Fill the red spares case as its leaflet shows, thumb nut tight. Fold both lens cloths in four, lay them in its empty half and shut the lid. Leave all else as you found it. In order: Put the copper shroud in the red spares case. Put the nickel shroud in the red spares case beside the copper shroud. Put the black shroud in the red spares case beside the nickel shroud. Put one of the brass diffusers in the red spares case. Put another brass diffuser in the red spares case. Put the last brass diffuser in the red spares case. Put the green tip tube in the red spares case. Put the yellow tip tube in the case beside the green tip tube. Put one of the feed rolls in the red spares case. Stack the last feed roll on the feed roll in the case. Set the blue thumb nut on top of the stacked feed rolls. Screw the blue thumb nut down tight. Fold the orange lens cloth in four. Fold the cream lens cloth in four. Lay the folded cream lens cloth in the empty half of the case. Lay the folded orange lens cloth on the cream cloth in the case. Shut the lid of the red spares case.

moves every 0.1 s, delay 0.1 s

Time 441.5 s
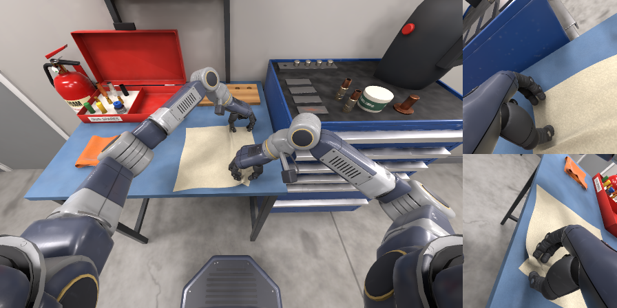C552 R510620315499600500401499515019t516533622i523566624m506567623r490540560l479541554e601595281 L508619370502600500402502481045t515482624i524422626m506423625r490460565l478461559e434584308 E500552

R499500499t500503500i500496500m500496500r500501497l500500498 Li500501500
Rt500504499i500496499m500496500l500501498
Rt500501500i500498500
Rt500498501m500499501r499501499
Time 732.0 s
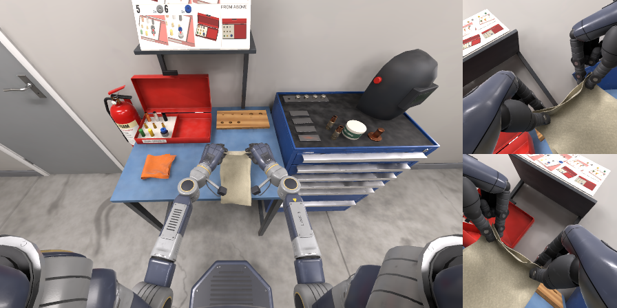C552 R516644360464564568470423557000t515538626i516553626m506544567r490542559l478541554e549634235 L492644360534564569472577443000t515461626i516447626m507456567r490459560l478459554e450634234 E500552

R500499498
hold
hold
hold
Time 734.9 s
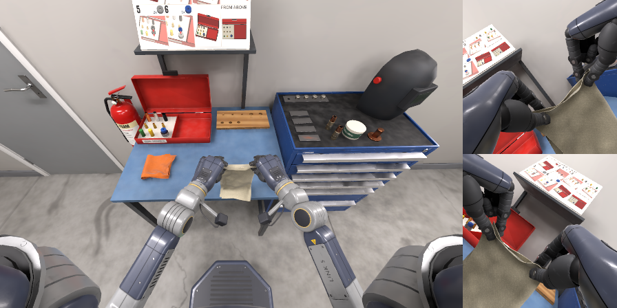C552 R517624328467570563467429562000t515538626i516553626m506544567r490542559l478541554e568627210 L492624328531570564470571437000t515461626i516447626m507456567r490459560l478459554e433629213 E500552

hold
hold
hold
hold
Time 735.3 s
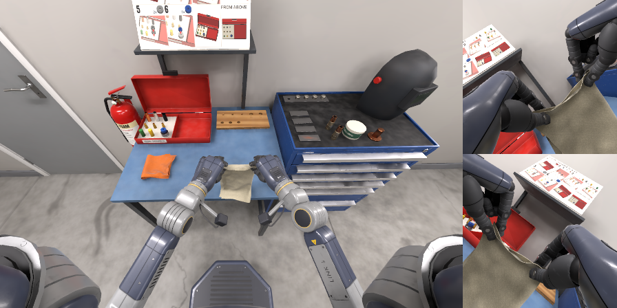C552 R517624328467570563467429562000t515538626i516553626m506544567r490542559l478541554e568627210 L493624328531570564470571437000t515461626i516447626m507456567r490459560l478459554e433629213 E500552

hold
hold
R500496493e498498494 L500496493
R500492487501500500500e498495487 L500492488502500499500
R500490485502500501500e502492485 L500490485
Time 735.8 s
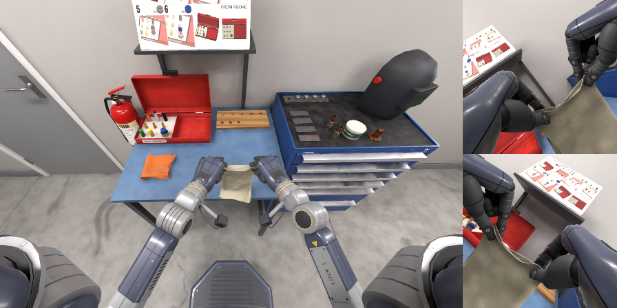C552 R517623327467570563467429562000t515538626i516553626m506544567r490542559l478541554e568626209 L493623326531570564470572437000t515461626i516447626m507456567r490459560l478459554e432629212 E500552

R500490485503500501500e505491486 L500490484502500499500
R500490485502500501500e504491486 L500490485502500499500
R500491486502500501500e502491485 L500491486502500499500
R500493487503499502500e506490486 L500494487503501499500
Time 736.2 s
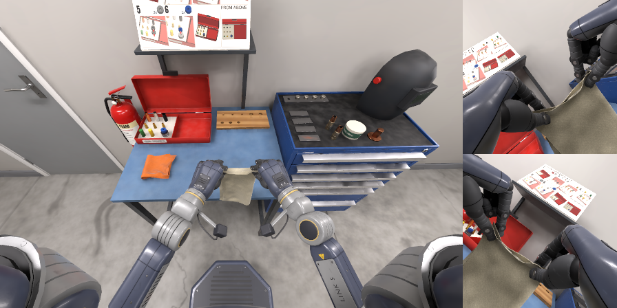C552 R517619321466568565468426560000t515538626i516553626m506544567r490542559l478541554e569623203 L493619320532567567471574439000t515461626i516447626m507456567r490459560l478459554e431626206 E500552

R500496488503500502500e513489488 L500496488503501499500
R500497488502500501500 L500497488503500499500
R500497487502500501500 L500497488503500498500
R501497487503500502500 L500497487503500498500
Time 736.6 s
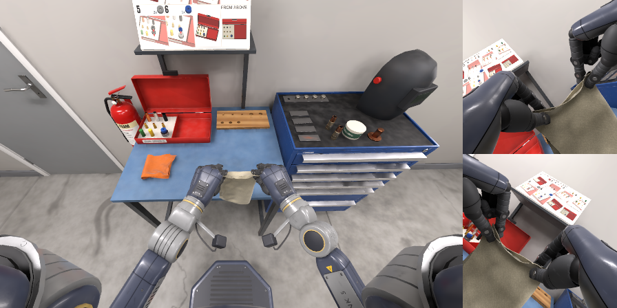C552 R517617316464564568469423557000t515538626i516553626m506544567r490542559l478541554e573618198 L493617315534564569472577443000t515461626i516447626m507456567r490459560l478459554e431622200 E500552

R500498489503500502500 L500497488
R500499493 L500498493501500499500
hold
L500501500
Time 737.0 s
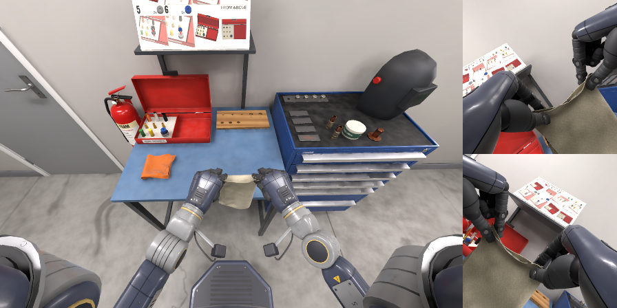C552 R517616312463561570471421554000t515538626i516553626m506544567r490542559l478541554e581613196 L493616311535561571474579445000t515461626i516447626m507456567r490459560l478459554e431618194 E500552

hold
hold
hold
hold
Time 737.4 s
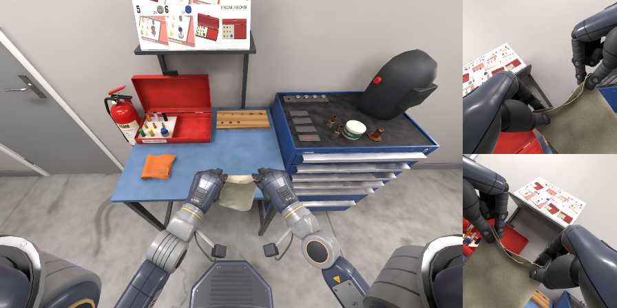C552 R517616312463562570471421554000t515538626i516553626m506544567r490542559l478541554e582613196 L493616311535561571474579445000t515461626i516447626m507456567r490459560l478459554e431618194 E500552

R500499500
hold
hold
hold
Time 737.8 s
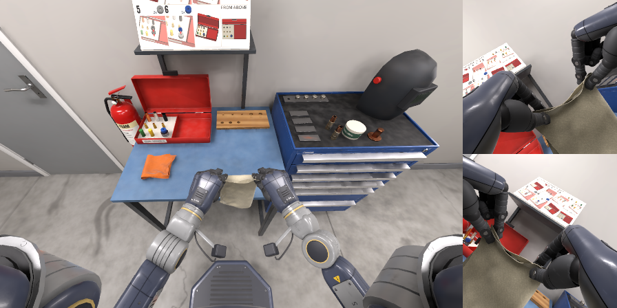C552 R517616312463562570471421554000t515538626i516553626m506544567r490542559l478541554e581613196 L493616311535561571474579445000t515461626i516447626m507456567r490459560l478459554e431618194 E500552

hold
R500505500 L500504500
R500510501 L499509501
R500512502 L499512502
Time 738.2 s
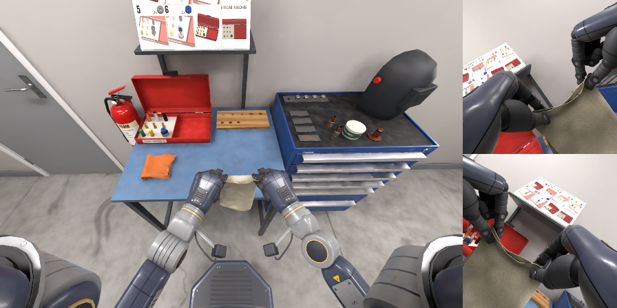C552 R517618312463562570471421554000t515538626i516553626m506544567r490542559l478541554e582613196 L493617312535561571474579445000t515461626i516447626m507456567r490459560l478459554e431618194 E500552

R500511502 L500512502
R500511501 L500511502
R500511503 L499511503
R499510510499500499500 L499510510499500501500
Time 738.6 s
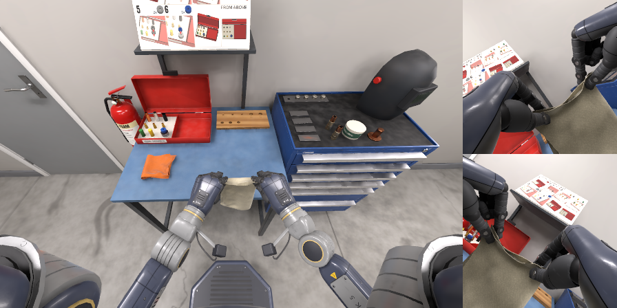C552 R517623313463562569471421554000t515538626i516553626m506544567r490542559l478541554e587612200 L493622313535561571474579445000t515461626i516447626m507456567r490459560l478459554e431618194 E500552

R499508518498500499500 L500509518498500502500
R499508523497500498500 L499508523497500502500
R499509524497500498500 L499508524497500501500
R499508523498500498500 L499508523497500501500t500488496
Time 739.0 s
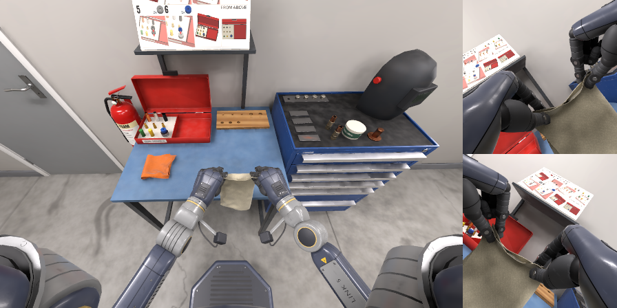C552 R517627323464565567469424557000t515538626i516553626m506544567r490542559l478541554e579621205 L493627322534564569472576442000t515461626i516447626m507456567r490459560l478459554e430625205 E500552

R499508521498500499500e482516517 L499508521497500501500
R500508520498500499500e485514518 L500508519498499501500
R500509519498500499500e487512518 L500508518498499501500t500488497
R500509519498500499500e487510517 L499509518498500501500
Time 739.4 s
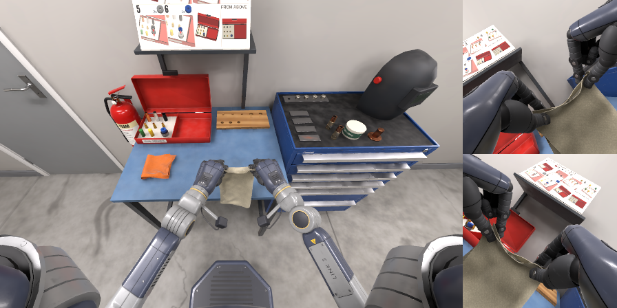C552 R517631331465567565468426559000t515538626i516553626m506544567r490542559l478541554e574625211 L493630330533567567471574439000t515461626i516448626m507456567r490459560l478459554e430628213 E500552

R499509519498500499500e486509517 L499509517498500501500
R499509519498500499500e485509517 L499510517498500501500
R500510518498500498500e485508516 L499510517499500501500
R500509514499501499500e489506513 L499509513499500501500
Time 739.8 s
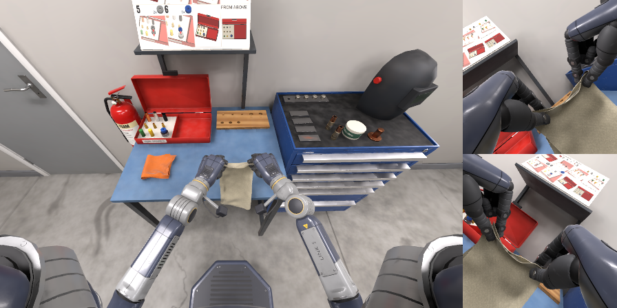C552 R516635340466570563467429562000t515538626i516553626m506544567r490542559l478541554e567630219 L493635338532570564470571437000t515461626i516447626m507456567r490459560l478459554e431631221 E500552

R500508511 L499508510
R500508509 L499508508
R500509509 L500508508
R500509509 L500509508
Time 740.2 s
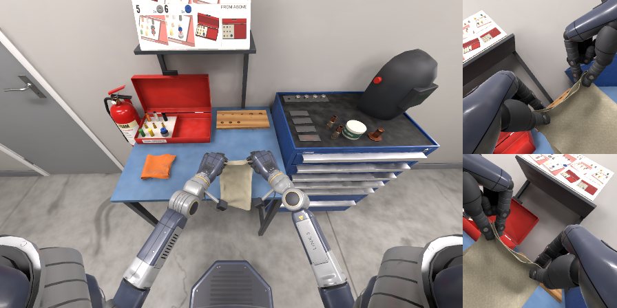C552 R516640345467571563467429562000t515538626i516553626m506544567r490542559l478541554e563632224 L492639343531571564469571436000t515461626i516447626m507456567r490459560l478459554e433632226 E500552

R500509509 L500509508
R500509510 L499508508
R500508509 L499508508
R500504505 L500505504
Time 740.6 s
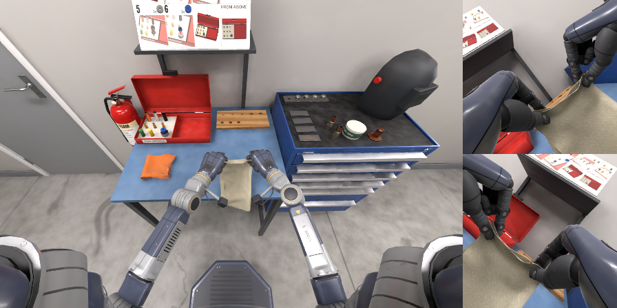C552 R516644350467571563467429562000t515538626i516553626m506544567r490542559l478541554e559633227 L492644347531571563469571436000t515461626i516447626m507456567r490459560l478459554e434633229 E500552

L500501500
hold
hold
hold
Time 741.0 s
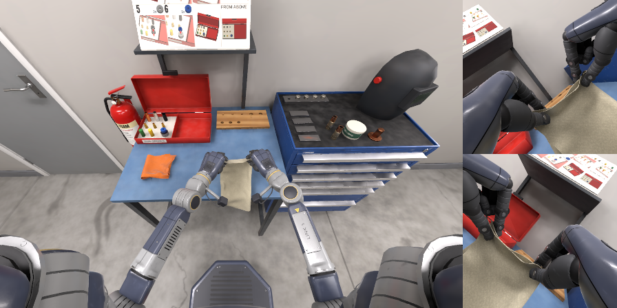C552 R516644350467571563467429562000t515538626i516553626m506544567r490542559l478541554e558633228 L492644348531571564469571436000t515461626i516447626m507456567r490459560l478459554e434633229 E500552

hold
R500501502 L500501503
R500502505 L500502506e499500507
R500502507 L500501506e499500508
R500502506 L499502506e501501506
